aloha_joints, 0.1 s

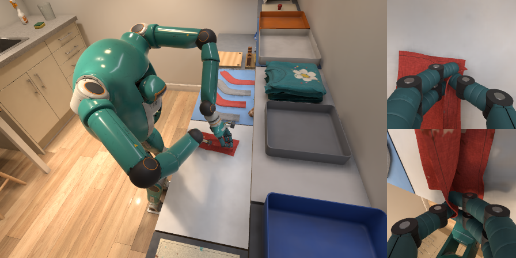R joints 64 50 -86 109 -83 37 -32, 309 -12 49, -20 63 -75, -11 -77 -62, 0, tips 0 -2 144, 12 3 146, -12 3 147. L joints 104 18 -119 90 -121 45 19, 490 -31 51, 45 -8 -89, -13 -99 2, 0, tips 0 2 144, 12 0 146, -12 -1 146. Torso joints 484. Base. Camera 526 -729 877, -20 67 -71, 97 22 -7
[1.809, 0.312, -2.083, 1.575, -2.114, 0.779, 0.331, 0.00, 0.000, 0.002, 0.144, 0.012, 0.000, 0.146, -0.012, -0.001, 0.146, 1.122, 0.878, -1.495, 1.902, -1.446, 0.644, -0.558, 0.00, 0.000, -0.002, 0.144, 0.012, 0.003, 0.146, -0.012, 0.003, 0.147, 0.484, 0.000, 0.000, 0.000]

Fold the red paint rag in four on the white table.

[1.790, 0.269, -2.085, 1.530, -2.105, 0.794, 0.322, 0.00, 0.000, -0.023, 0.126, 0.012, 0.023, 0.132, -0.012, 0.021, 0.132, 1.082, 0.884, -1.488, 1.881, -1.426, 0.629, -0.628, 0.00, 0.000, 0.025, 0.126, 0.012, -0.018, 0.134, -0.012, -0.022, 0.132, 0.485, 0.000, 0.000, 0.000]
